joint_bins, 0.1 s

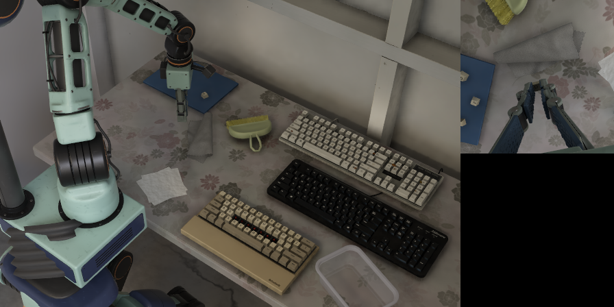R joints -52 31 -51 117 33 47 37, 443 74 77, 0 1 -100, -83 -55 0, 13. Torso joints 252. Base. Camera -599 -873 1332, 56 42 -71, 60 -80 0

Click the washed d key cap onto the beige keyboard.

135 120 125 138 123 123 101 0 128 128 128 128
